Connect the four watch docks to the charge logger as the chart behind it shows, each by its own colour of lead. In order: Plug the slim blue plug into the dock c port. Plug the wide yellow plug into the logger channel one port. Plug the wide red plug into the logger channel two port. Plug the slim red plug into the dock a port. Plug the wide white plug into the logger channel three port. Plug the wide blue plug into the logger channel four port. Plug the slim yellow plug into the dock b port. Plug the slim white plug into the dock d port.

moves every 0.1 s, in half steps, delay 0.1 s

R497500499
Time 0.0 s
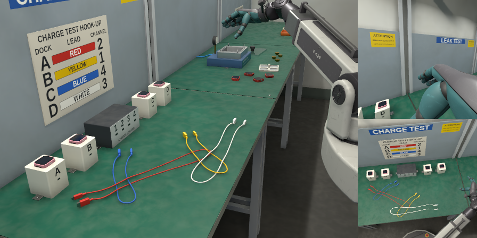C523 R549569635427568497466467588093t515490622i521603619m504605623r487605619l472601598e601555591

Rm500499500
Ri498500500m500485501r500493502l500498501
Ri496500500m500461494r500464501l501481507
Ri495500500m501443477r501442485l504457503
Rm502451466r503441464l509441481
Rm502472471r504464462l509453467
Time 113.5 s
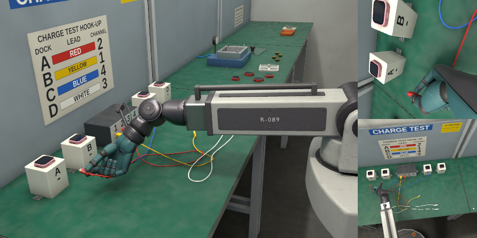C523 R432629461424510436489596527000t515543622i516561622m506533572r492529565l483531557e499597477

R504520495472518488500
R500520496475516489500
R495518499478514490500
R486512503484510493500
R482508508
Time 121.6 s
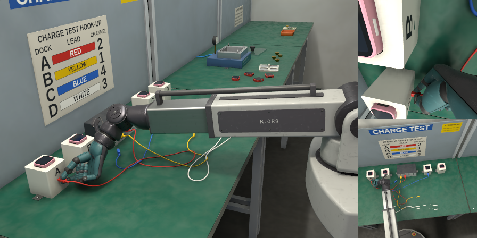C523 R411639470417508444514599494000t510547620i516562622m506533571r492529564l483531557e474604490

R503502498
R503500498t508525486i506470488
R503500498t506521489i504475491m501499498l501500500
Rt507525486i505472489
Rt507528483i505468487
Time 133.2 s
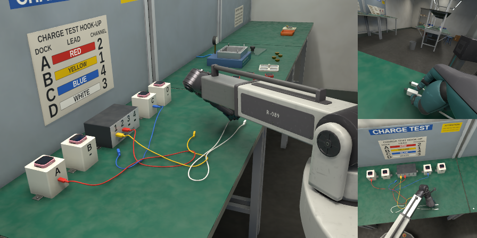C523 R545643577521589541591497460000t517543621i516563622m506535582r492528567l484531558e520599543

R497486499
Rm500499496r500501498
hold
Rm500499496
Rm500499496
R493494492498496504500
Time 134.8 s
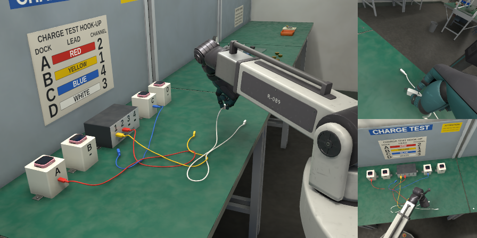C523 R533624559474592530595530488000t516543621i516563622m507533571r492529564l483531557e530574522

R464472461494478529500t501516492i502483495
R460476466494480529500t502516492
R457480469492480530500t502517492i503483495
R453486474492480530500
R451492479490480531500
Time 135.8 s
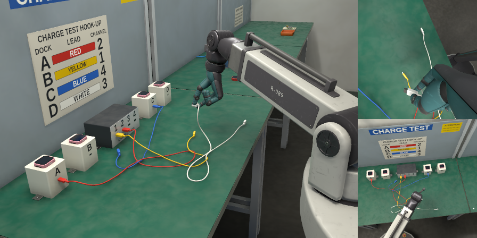C523 R507615543424565498564576511000t516544621i516562622m507533571r492529564l483531557e538567515

R442528508484478528500
R441534513484478528500
R442536515485480527500
R441540518487480526500
R441542518487480526500
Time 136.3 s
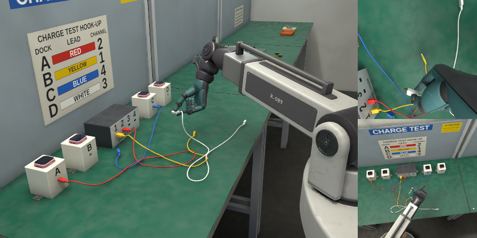C523 R490622544413541474540591510000t516544621i516562622m507533571r492529564l483531557e535578528

R442544519486480529500
R442544519488480528500
R448538518491482524500
R452532516491486521500
R458524515495492512500
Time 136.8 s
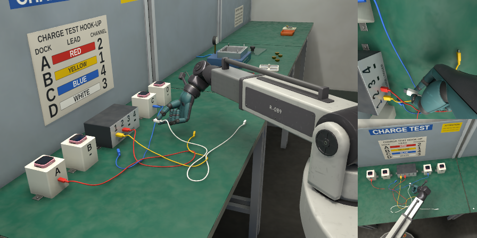C523 R475631548413515454514599505000t516544621i516562622m507533571r492529564l483531557e527595544

R467516514499496505500
R482508508t502514494i502486496l501500500
Rt501508497i500491498
Rt501506498i500493499
hold
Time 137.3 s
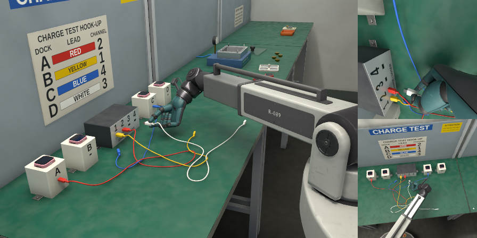C523 R468634550414508450508600503000t517544621i516563622m507533571r492529564l483531557e522601549

Rl501500501
Rt501508497i501494499
R489504504501500502500
R475510512502502503500
R464514518505502504500
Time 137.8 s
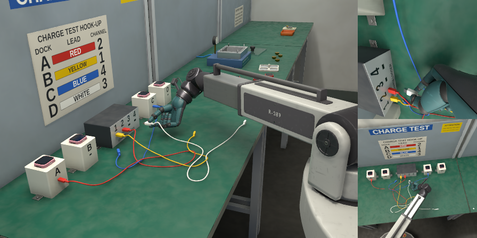C523 R468635551414508450507600504000t517542622i516562622m507533571r492529564l483531557e522601549

R460516518506502506500
R462516517504502507500t501509496i501493498
R469512513503502505500t501511496i501491498
R480506509t501509497i501493499
Rt499508497
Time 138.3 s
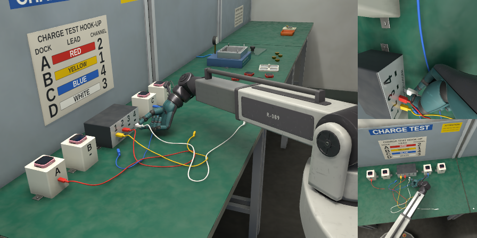C523 R458638555413505451502600507000t517543622i516563622m507533571r492529564l483531557e515606553

R497500499502502499500t499508497
Rt499509496i501492498
hold
hold
R496502500497498499500
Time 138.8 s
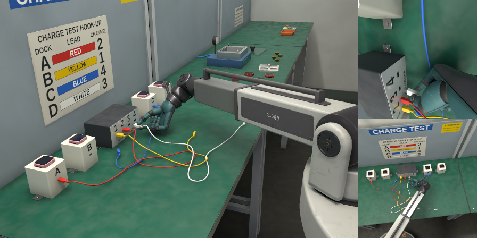C523 R457639556412506452502600508000t516543622i516563622m506533571r492529564l483531557e514606553

R492504502495498499500
R490504503496498500500
R489502504
R489500504
R490500503
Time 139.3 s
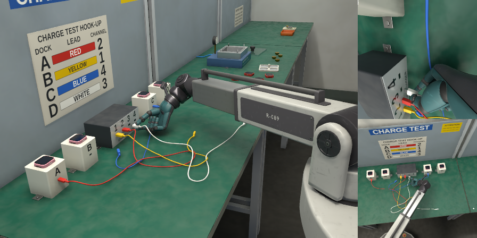C523 R456639557413504451502600505000t516543622i516563622m506533571r492529564l483531557e512607555

R493500500
R495500499
R494500497
R494500497
R495500499
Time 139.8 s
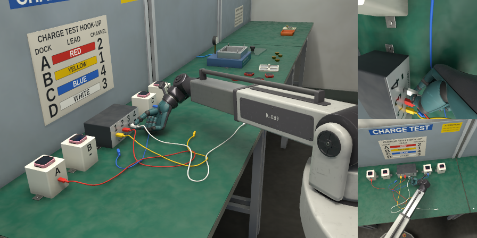C523 R454639557413504451502600505000t516543622i516563622m506533571r492529564l483531557e511607555

R496500500500496500500
R495500503500490500500
R495498507500484500500
R494498510500480500500t500510496i501491498
R493500511500478500500t501511496i502489498
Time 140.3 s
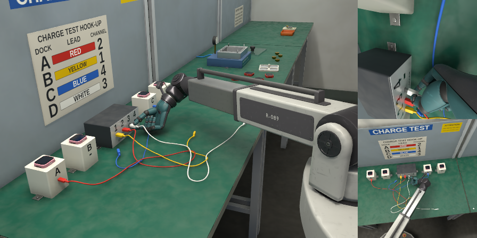C523 R454639557417504445502600505000t515544621i516563622m506533571r492529564l483531557e509607559

R493500508500486500500t501513495i502487497
Rt502515494i502484496
Rt503516493i503483496
Rt503518492i503481495
Rt504521489i504478493
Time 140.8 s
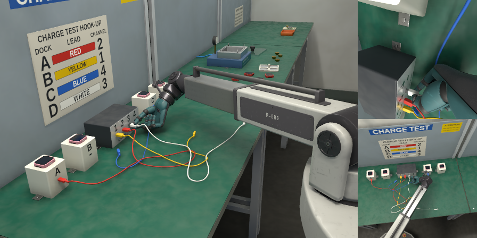C523 R453639559423504437501600505000t514544621i516563622m506533571r492529564l483531557e506607564

R495500499497502502500t504526486i504473490
R492500498494502501500t505527485i505472489
R490498499497504499500
R489498501502504499500
R489498501506502499500
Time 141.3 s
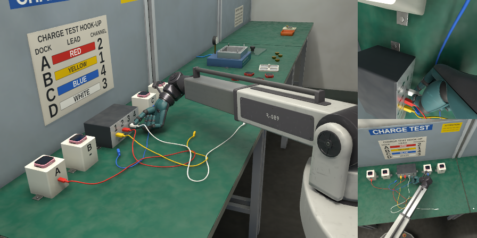C523 R453639559422503438501600503000t514545621i516562622m506533571r492529564l483531557e506608564

R489496501506500499500
R487494501
R487496501498500501500
R486500499493502504500
R484502500490502506500
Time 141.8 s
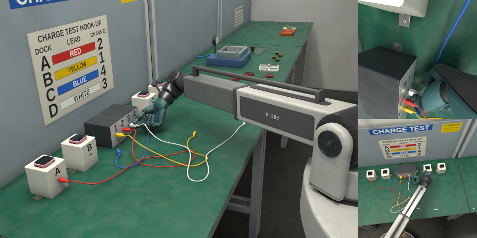C523 R452639559422505438503600505000t513546621i515563622m506533571r492529564l483531557e505606564

R485500502
R485500502498500504500
R487498501501500502500
R488496502506500499500
R487496501
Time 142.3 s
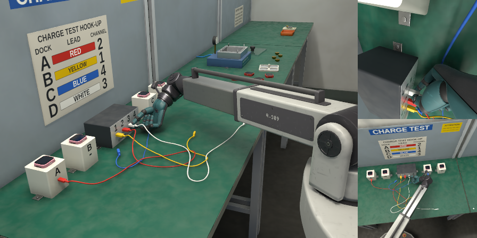C523 R451639559421501438500600500000t513546621i515563622m506533571r492529564l483531557e504608566

hold
hold
R487498501t507529483i506467487
R485498502501500502500t507530482i506466486
R483498503504498502500
R483498503507498500500t508530482m501499499
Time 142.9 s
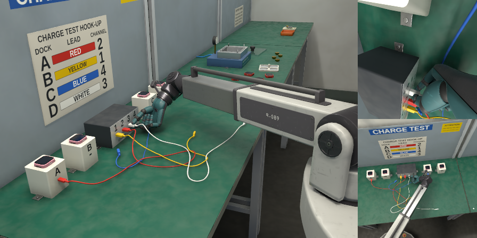C523 R451639560422503438502600502000t512546620i516564622m506533571r492529564l483531557e503607566

R483496503
R483496503
hold
hold
R488498500
